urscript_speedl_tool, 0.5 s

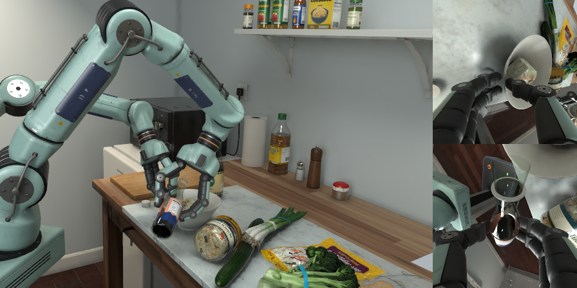R -92 419 1004, -44 84 -32, 88 47 1, 46, tips 0 -37 176, 15 31 178, -15 32 177. L -126 472 1247, 43 82 -38, 62 -57 -54, 6, tips 0 12 176, 15 -16 178, -15 -17 178. Camera 554, 1 24 97, 100 -5 0

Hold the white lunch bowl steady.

speedl(in_tool([0.015, 0.014, 0.017, 0.18, -0.46, 0.18]), a=5) # right
rq_move(202) # right
set_thumb([0.000, 0.000, 0.000]) # right
set_index([0.000, 0.000, 0.000]) # right
set_middle([0.000, 0.000, 0.000]) # right
speedl(in_tool([0.000, 0.000, 0.000, 0.00, 0.00, 0.00]), a=5) # left
rq_move(255) # left
set_thumb([0.000, 0.000, 0.000]) # left
set_index([0.000, 0.000, 0.000]) # left
set_middle([0.000, 0.000, 0.000]) # left
